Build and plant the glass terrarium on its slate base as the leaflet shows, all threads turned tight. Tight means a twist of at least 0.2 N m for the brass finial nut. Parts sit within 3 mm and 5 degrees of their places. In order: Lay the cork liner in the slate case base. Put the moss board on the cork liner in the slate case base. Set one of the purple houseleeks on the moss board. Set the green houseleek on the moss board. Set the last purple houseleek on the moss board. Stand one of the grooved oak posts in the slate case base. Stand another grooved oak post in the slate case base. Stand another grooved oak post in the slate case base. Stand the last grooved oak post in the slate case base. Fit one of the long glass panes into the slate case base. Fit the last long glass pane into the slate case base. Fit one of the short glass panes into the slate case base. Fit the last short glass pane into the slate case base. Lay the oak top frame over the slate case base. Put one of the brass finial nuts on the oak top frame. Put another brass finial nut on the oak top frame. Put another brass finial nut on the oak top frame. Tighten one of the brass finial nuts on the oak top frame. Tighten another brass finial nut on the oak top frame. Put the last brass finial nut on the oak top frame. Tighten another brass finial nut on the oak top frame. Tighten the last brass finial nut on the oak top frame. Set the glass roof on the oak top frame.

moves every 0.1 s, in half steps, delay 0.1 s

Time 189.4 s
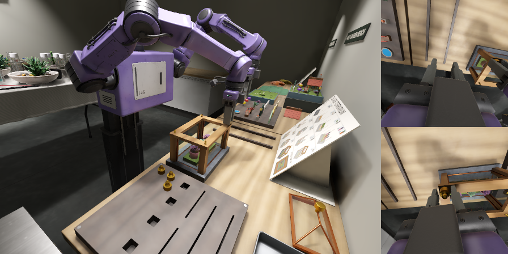C526 R542568411500600500455500411034e468488380 L566551452500600500448500414038e518470516

L500500500
R500496500
R500480500
R498458498500500498504
R485424488500502500500
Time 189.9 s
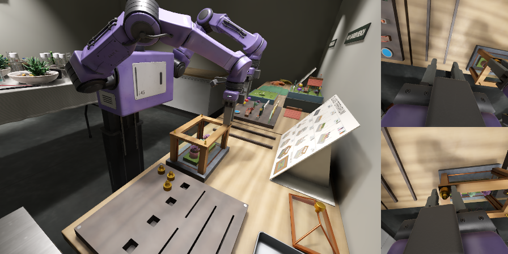C526 R542568411500600500455500410034e468488380 L566551452500600500448499414038e518470516

R465402472500504500500e450452475
R433418447e427446448
R401452425500504500500e406450423
R381492407
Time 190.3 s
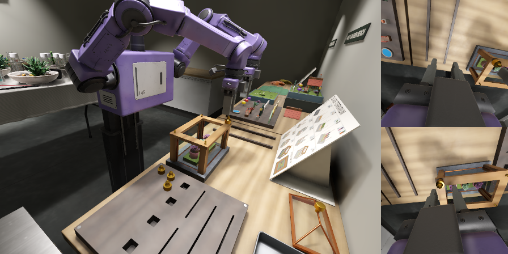C526 R538556408501600500454500411038e462482377 L566551452500600499448499414038e518470516

R370514400500504500500
R368524397e379484411
R366528399500504502500e374496414
R366528399e372508418
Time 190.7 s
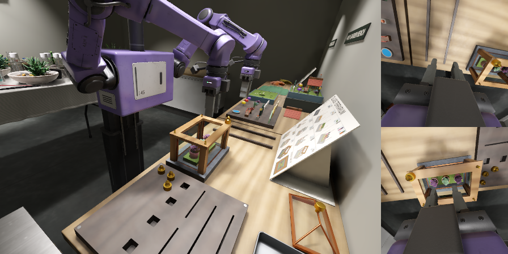C526 R519555393501600500452500412038e444476363 L566551452500600500448499414038e518470516

R366530399500504502500e367518425
R368538401e365530431
R373552406500504502500e370544438
R390580418e397556445
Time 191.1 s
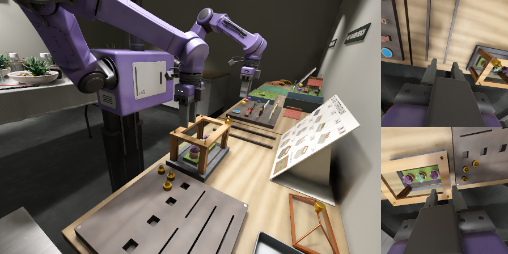C526 R498560377501600500451501413038e422478350 L566551452500600500448499414038e518470516

R413604434500504502500e431562450
R442618458e474554461
R468614478e505542470
R487588493500502502500e522528480
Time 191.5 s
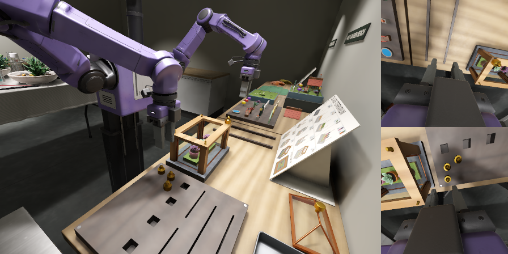C526 R483574365501600500449501414038e409487342 L566551452500600500448499414038e518470516

R494560497
R498534500
R498518500
hold
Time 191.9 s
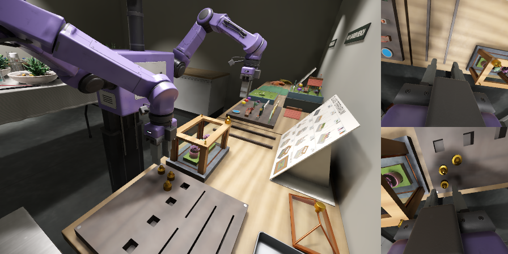C526 R481586364500600500448500415038e412491339 L566551452500600500448499414038e518470516

hold
hold
hold
R500514500
R500530500
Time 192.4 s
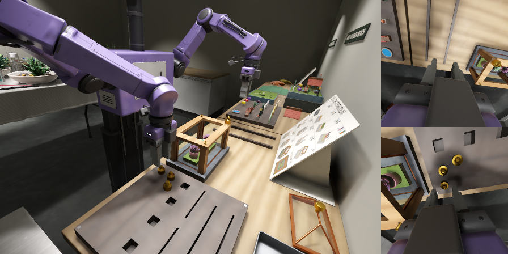C526 R481586364500600500448500415038e412491339 L566551452500600500448499414038e518470516

R500548500
R502556500
R500550500e525520491
R500538500
